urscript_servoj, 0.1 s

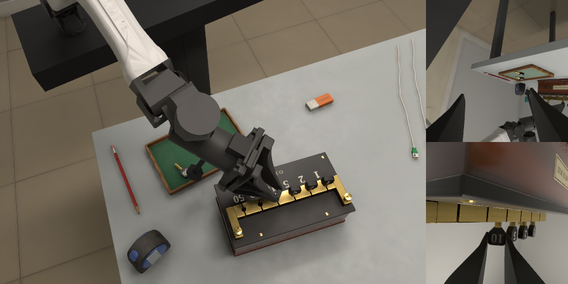R joints 10 51 75 -13 66 -9, 697 -126 107, 76 55 -34, -58 81 0, 19. L joints 42 -41 150 20 74 4, 214 92 154, 37 -71 -60, 77 59 -22, 75. Camera 848 -293 648, -46 20 -87, 48 88 -5
servoj([0.1699, 0.8826, 1.3082, -0.2347, 1.1474, -0.1628]) # right
rq_move(189) # right
servoj([0.7403, -0.7205, 2.6154, 0.3544, 1.2935, 0.0645]) # left
rq_move(0) # left

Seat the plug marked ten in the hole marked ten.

servoj([0.1691, 0.8829, 1.3102, -0.2397, 1.1455, -0.1565]) # right
rq_move(225) # right
